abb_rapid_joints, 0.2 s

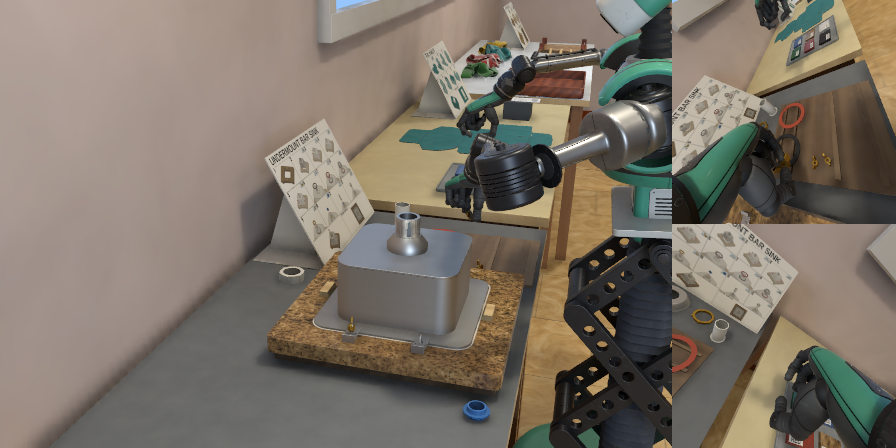R joints 76 104 -80 122 71 -48 33, 416 -430 983, 1 1 -100, 100 -10 0, 13, tips 17 27 107, 17 67 108, 6 43 74, -10 40 66, -21 39 59. L joints 78 45 -94 126 52 -50 32, 365 -11 904, 1 -1 -100, -53 85 -1, 2, tips 18 -33 106, 18 -58 108, 7 -43 68, -10 -41 61, -21 -41 55. Torso joints 290. Base. Camera 144 1618 1513, 29 -89 -36, -95 -31 0
T_ROB_R: MoveAbsJ [76.3,104.3,-80.2,122.4,70.6,-47.7,33.0], vmax, fine, tool0;
T_ROB_R: g_MoveTo 13.2;
T_ROB_R: Set_thumb [17.4,26.9,106.6];
T_ROB_R: Set_index [17.3,67.0,107.5];
T_ROB_R: Set_middle [6.5,43.1,74.2];
T_ROB_R: Set_ring [-9.9,40.2,65.9];
T_ROB_R: Set_little [-21.2,38.9,59.2];
T_ROB_L: MoveAbsJ [77.5,45.0,-94.2,125.8,51.6,-50.5,32.1], vmax, fine, tool0;
T_ROB_L: g_MoveTo 2.3;
T_ROB_L: Set_thumb [17.9,-33.4,106.4];
T_ROB_L: Set_index [18.3,-57.8,108.0];
T_ROB_L: Set_middle [6.5,-43.5,68.4];
T_ROB_L: Set_ring [-10.2,-40.8,60.8];
T_ROB_L: Set_little [-21.5,-40.5,55.3];
Set_torso [289.7];
Set_base [0.0,0.0,0.0];

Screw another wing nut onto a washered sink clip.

T_ROB_R: g_MoveTo 13.6;
T_ROB_R: Set_thumb [17.4,26.8,106.6];
T_ROB_R: Set_index [17.1,66.8,107.5];
T_ROB_R: Set_middle [6.5,43.2,74.3];
T_ROB_R: Set_ring [-9.9,40.2,66.1];
T_ROB_R: Set_little [-20.9,39.0,59.2];
T_ROB_L: MoveAbsJ [80.4,54.0,-91.4,128.9,57.9,-51.8,30.0], vmax, fine, tool0;
T_ROB_L: g_MoveTo 0.5;
T_ROB_L: Set_thumb [18.1,-35.4,105.5];
T_ROB_L: Set_index [18.6,-55.4,106.9];
T_ROB_L: Set_middle [6.5,-43.5,69.1];
T_ROB_L: Set_ring [-10.4,-41.0,60.6];
T_ROB_L: Set_little [-21.0,-40.5,55.3];
